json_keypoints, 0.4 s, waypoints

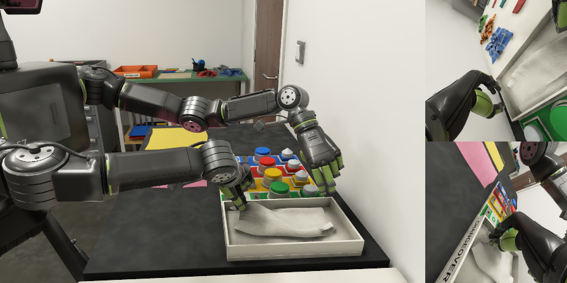R 540 208 67, 30 26 -92, -53 84 7, 0, tips 14 39 126, 25 49 125, 7 52 127, -10 41 60, -21 41 54. L 705 317 112, 31 21 -93, -54 84 1, 28, tips 15 -25 124, 24 -68 126, 6 -68 125, -10 -40 66, -22 -40 60. Base. Camera 804 -361 494, -48 79 -38, 86 51 -2
{"right": {"points": [504.0, 176.0, 177.0, 545.1, 199.3, 66.3, 534.4, 216.1, 67.7], "thumb": [14.1, 38.5, 125.8], "index": [24.5, 49.4, 125.3], "middle": [7.2, 52.3, 126.8], "ring": [-10.2, 41.3, 59.7], "little": [-21.2, 40.6, 54.2]}, "left": {"points": [668.2, 292.1, 223.5, 692.3, 337.3, 112.4, 718.0, 297.3, 111.9], "thumb": [15.3, -25.5, 124.4], "index": [23.8, -67.8, 125.6], "middle": [5.9, -68.3, 124.8], "ring": [-9.8, -40.0, 65.8], "little": [-21.5, -39.5, 59.5]}, "base": [0.0, 0.0, 0.000]}

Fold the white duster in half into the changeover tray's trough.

{"right": {"points": [503.8, 175.9, 179.0, 545.0, 199.1, 68.2, 534.2, 216.0, 69.6], "thumb": [14.9, 48.8, 122.7], "index": [22.6, 44.3, 123.3], "middle": [6.5, 47.2, 124.4], "ring": [-10.4, 41.6, 59.1], "little": [-20.8, 40.7, 54.3]}, "left": {"points": [668.1, 292.1, 223.5, 692.2, 337.4, 112.5, 718.0, 297.2, 111.9], "thumb": [15.4, -25.4, 124.4], "index": [23.8, -67.7, 125.4], "middle": [5.8, -68.4, 124.7], "ring": [-9.8, -40.0, 65.9], "little": [-21.4, -39.5, 59.6]}, "base": [-0.2, -0.1, 0.000]}
